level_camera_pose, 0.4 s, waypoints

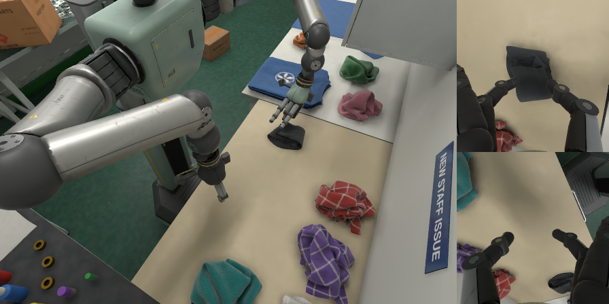R -69 647 338, 2 100 -2, -51 2 86, 59, tips 0 -39 145, 23 100 132, 0 38 147, -23 103 129. L 217 727 691, -21 96 -20, 68 29 67, 41, tips 0 31 145, 23 -100 131, 0 -28 147, -23 -95 135. Base. Camera 1592, -4 81 59, 100 4 0
R483662334502600498449502586059t500500500i500500500m500500500r500500500 L554682423479596480568529567041t500500500i500500500m500500500r500500500 B500500500

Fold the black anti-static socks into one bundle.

R483662335502600498449502586060i500503497 L557687422483595473550532580042t500501500i500497497m500499500r500495496
